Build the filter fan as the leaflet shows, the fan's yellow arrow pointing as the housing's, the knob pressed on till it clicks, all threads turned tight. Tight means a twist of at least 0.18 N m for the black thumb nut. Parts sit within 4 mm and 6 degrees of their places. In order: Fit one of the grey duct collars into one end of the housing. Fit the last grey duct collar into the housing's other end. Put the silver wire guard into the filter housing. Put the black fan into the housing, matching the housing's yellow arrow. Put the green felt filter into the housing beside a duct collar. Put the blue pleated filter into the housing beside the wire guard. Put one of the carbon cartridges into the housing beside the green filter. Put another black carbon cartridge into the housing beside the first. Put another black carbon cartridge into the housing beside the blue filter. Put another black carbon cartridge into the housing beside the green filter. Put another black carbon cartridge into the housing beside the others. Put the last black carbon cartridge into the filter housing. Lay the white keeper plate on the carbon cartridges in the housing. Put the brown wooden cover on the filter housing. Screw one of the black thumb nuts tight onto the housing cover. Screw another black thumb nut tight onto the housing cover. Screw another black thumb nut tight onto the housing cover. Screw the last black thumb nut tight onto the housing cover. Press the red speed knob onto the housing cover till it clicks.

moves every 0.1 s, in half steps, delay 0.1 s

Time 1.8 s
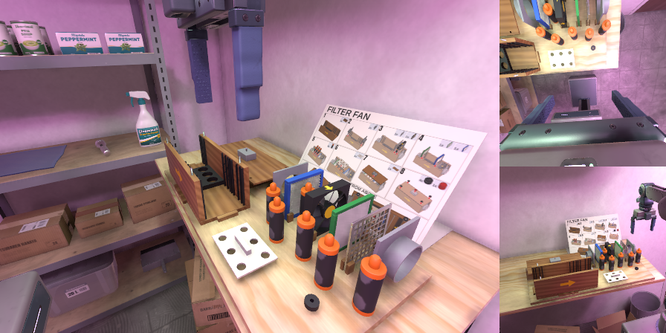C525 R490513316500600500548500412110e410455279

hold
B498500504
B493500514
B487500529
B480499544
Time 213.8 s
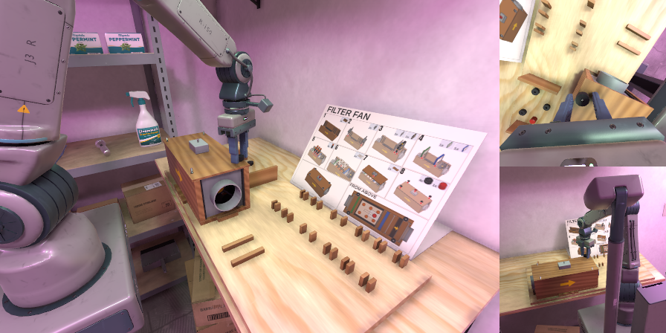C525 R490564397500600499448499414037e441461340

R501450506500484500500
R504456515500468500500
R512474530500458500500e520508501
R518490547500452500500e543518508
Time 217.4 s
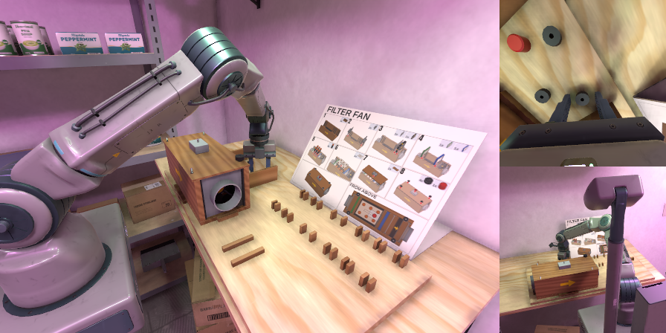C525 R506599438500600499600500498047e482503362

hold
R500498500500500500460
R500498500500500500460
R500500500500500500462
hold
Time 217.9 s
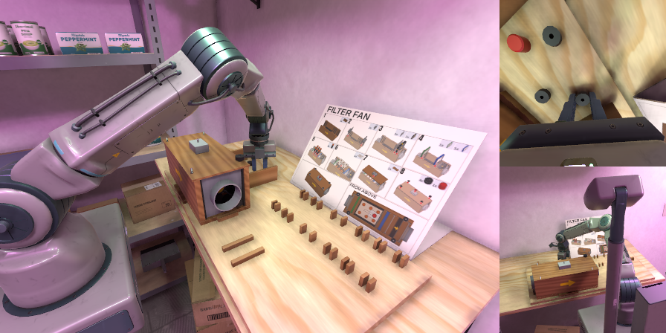C525 R506599438500600500600500498025e482503362

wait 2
R500478500
R500452500500496500500e496484487
R500420500500478500500
R500402498500460500500
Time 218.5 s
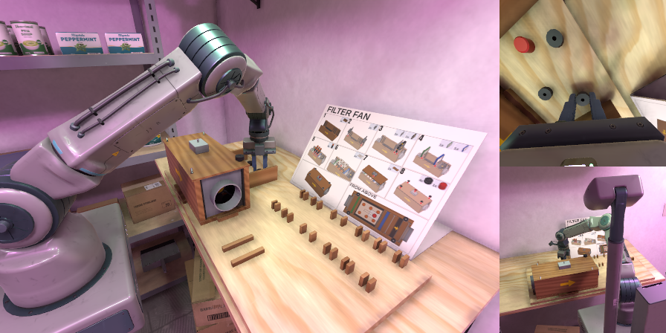C525 R506594438500600500600500499025e482501361

R496390501500450500500
R489388505500446500500
R476392511500438502500e487476492
R461400517498430500500e486480500
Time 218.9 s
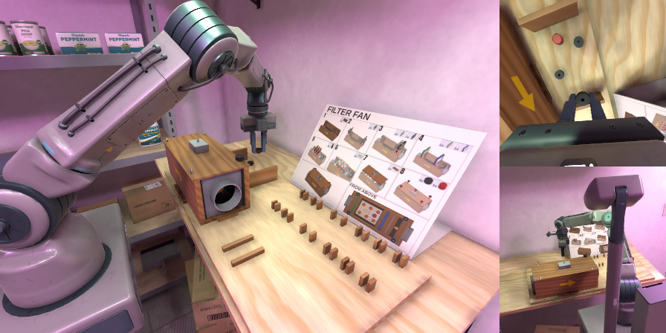C525 R505572439500600500595500532025e478494357

R442416527498432500500
R423432536500438500500
R408456542500442500500
R401476546500444500500
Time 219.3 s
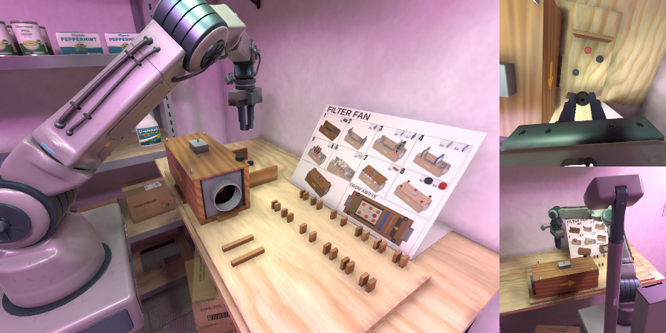C525 R493554444500600499569500573025e474489359

R397490547500446500500e483502538
R395496547500450500500e484508542
R397500547500452500500
R401502546500452502500
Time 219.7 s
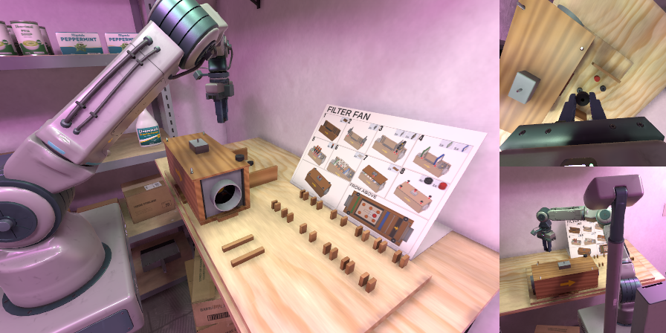C525 R472550454501600499535501594025e470489366

R416504537500458502500
R438506528502468500500
R464516515502484500500
R483524506
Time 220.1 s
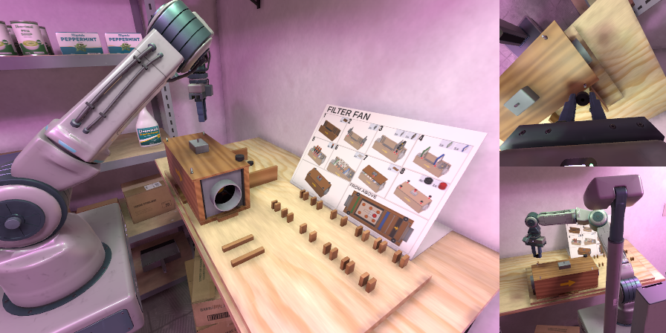C525 R454551462500600499505501600025e466491375

R498520502
R502508500500500500500
hold
hold
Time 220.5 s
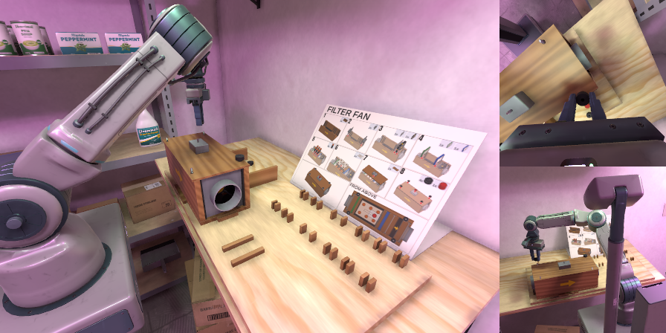C525 R452555463500600499503501600025e466492377

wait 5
R508510499
R516518500
R514522500
R506518499
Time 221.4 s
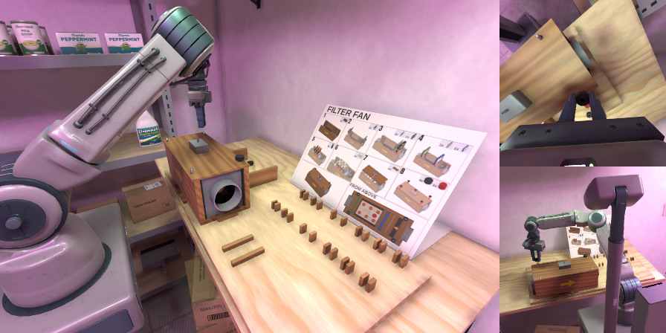C525 R454557463500600499503501600025e467493377

R500514498
R498510500
R500510500e506508503
R500508500e506508503
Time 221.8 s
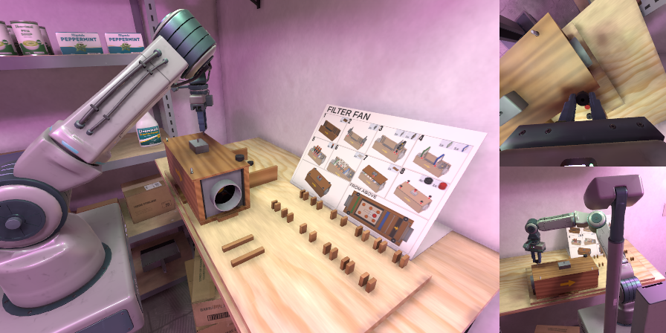C525 R454560463500600499503501600025e467494377

R500508500e504506501
R500506500
hold
hold
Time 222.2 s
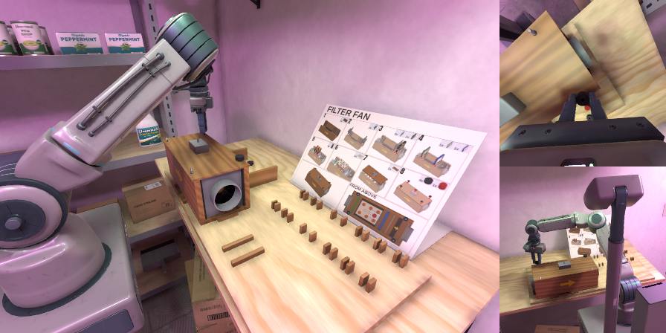C525 R454562463500600499503501600025e468495377

hold
R498504500
R498508500
R500508500
R500506498500508500500
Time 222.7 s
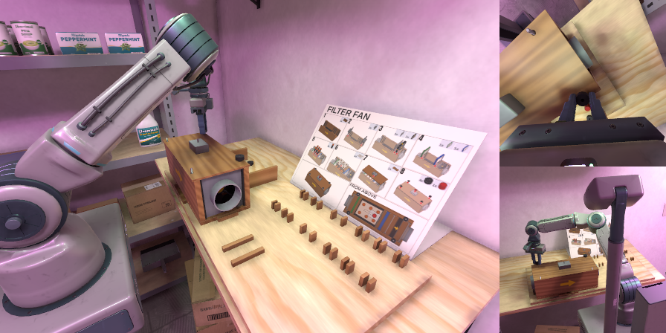C525 R454563463500600499503501600025e468495377

R500504498500544500500
R500504498498586500500
R500504498500606500500e478476501
R500504498500612500500
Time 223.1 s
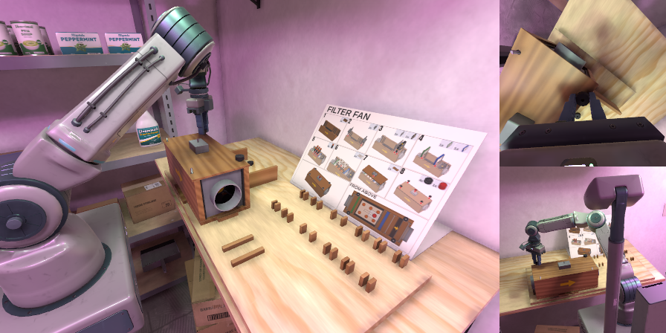C525 R454563463500600499543500590024e466493377

R500504498498612500500
R500504498498612500500e473478503
R500504498498612500500
R500504498500612500500
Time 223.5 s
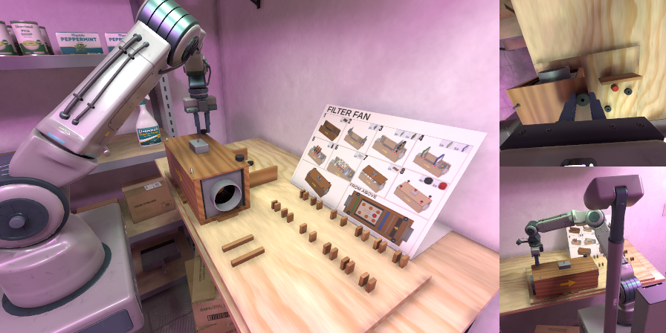C525 R454563463500600499595500532024e461488377

R500504498500612500500
R500504498498610500500e473484505
R500504498498610500500
R500504498500612500500
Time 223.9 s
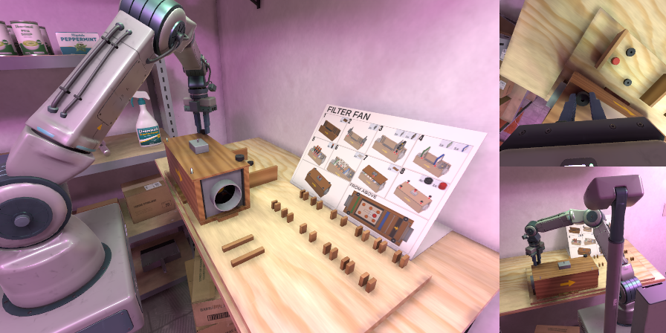C525 R454563463500600499589499454024e454483378

R500504498500612500500
R500504498498612500500e475488507
R500504498498612500500
R500504498500612500500
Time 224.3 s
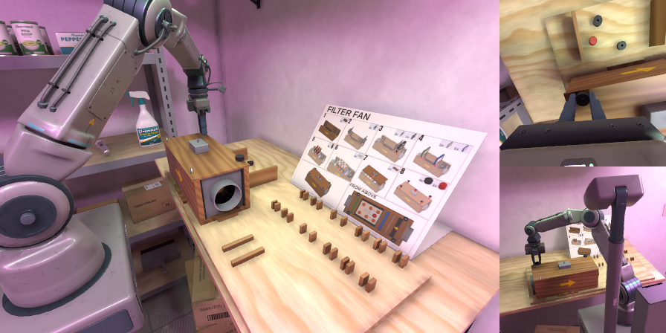C525 R454563463500600499527499404024e448480379

R500504498500610500500
R500504498498610500500
R500504498498612500500e477494509
R500504498498612500500
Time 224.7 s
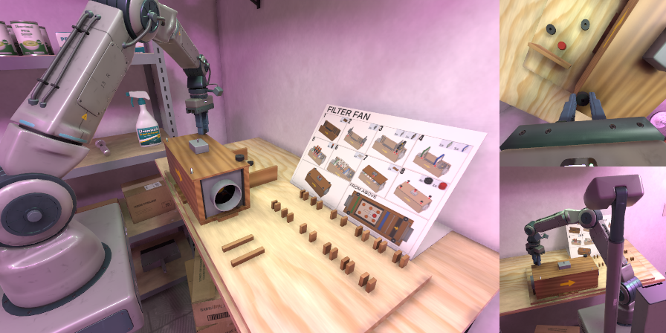C525 R454563463500600499450500414024e442477381

R500504498500612500500
R502504498500604500500
R500504498498566500500
R500504498498526500500
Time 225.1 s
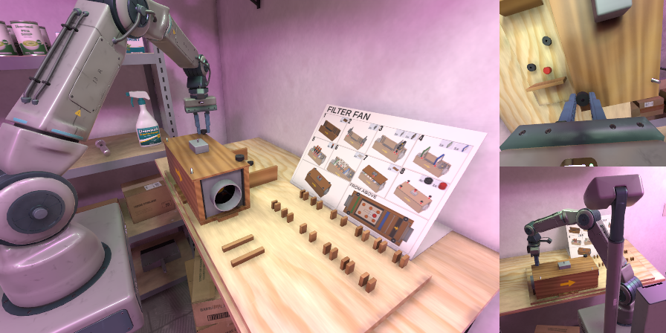C525 R454563463500600500404500472024e436476382

hold
hold
R500504498500500500511
hold
